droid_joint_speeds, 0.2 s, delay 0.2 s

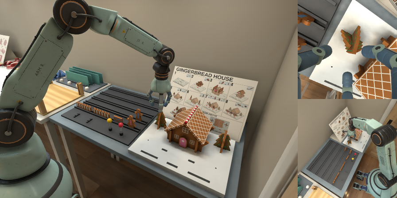R joints 41 25 89 10 59 51, 401 -334 145, 2 3 -100, -11 -99 -3, 52, tips 0 -35 146, 28 17 146, -29 17 146. Torso joints 226. Base. Camera -267 -554 573, 81 33 -49, 39 -92 1

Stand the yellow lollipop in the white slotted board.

[-0.23, -0.45, 0.74, -0.05, -0.31, -0.35, 0.62, 0.000, 0.000, 0.000, 0.000, 0.000, 0.000, 0.000, 0.000, 0.000, 0.000, 0.000, 0.000, 0.00]
